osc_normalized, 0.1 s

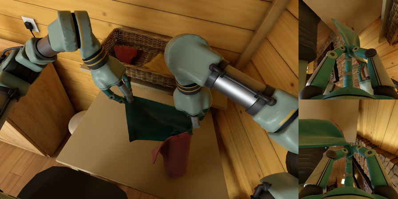R 427 -253 446, 11 -32 -94, -29 -92 28, 3, tips 0 -1 146, 10 10 148, -9 8 147. L 427 -44 446, 7 -46 -88, 100 2 7, 0, tips 0 12 147, 5 -2 149, -4 -2 148. Base. Camera 118 -174 874, 60 13 -79, 29 -95 7

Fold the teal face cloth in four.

[-0.059, -0.008, -0.003, -0.034, -0.009, -0.010, 0.29, 0.000, 0.000, 0.000, 0.000, 0.000, 0.000, 0.000, 0.000, 0.000, -0.058, -0.001, -0.002, -0.018, 0.004, -0.003, 0.18, 0.000, 0.000, 0.000, 0.000, 0.000, 0.000, 0.000, 0.000, 0.000, 0.000, 0.000, 0.000]
